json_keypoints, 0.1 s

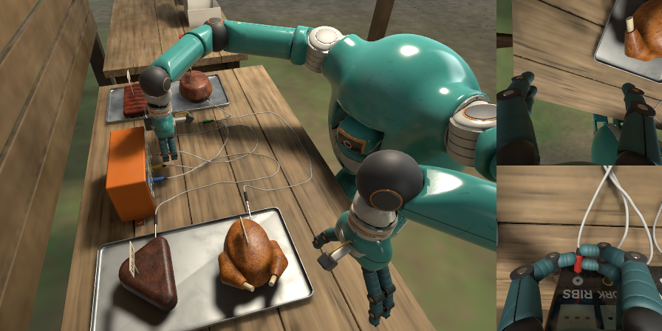R 579 -281 39, 4 -1 -100, 19 98 -1, 4, tips 0 -12 128, 12 9 129, -12 9 131. L 449 287 140, 0 0 -100, 0 -100 0, 126, tips 0 75 145, 12 -74 147, -12 -74 147. Base. Camera 716 423 641, -36 -63 -69, -86 51 -1
{"right": {"points": [574.1, -279.7, 158.5, 576.8, -293.0, 38.7, 581.3, -269.6, 38.6], "thumb": [0.0, -12.0, 128.2], "index": [11.5, 8.6, 129.3], "middle": [-11.5, 9.2, 130.7]}, "left": {"points": [449.4, 287.6, 259.8, 449.3, 214.4, 139.9, 449.4, 360.5, 139.8], "thumb": [0.0, 75.1, 145.4], "index": [11.5, -74.0, 146.5], "middle": [-11.5, -74.1, 146.5]}, "base": [0.0, 0.0, 0.000]}

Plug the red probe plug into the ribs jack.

{"right": {"points": [580.9, -281.0, 157.9, 584.2, -292.4, 38.0, 587.7, -272.7, 37.9], "thumb": [0.0, 0.5, 119.8], "index": [11.5, -1.5, 123.6], "middle": [-11.5, -3.0, 123.5]}, "left": {"points": [449.6, 287.7, 259.7, 449.5, 214.5, 139.7, 449.5, 360.6, 139.6]}}
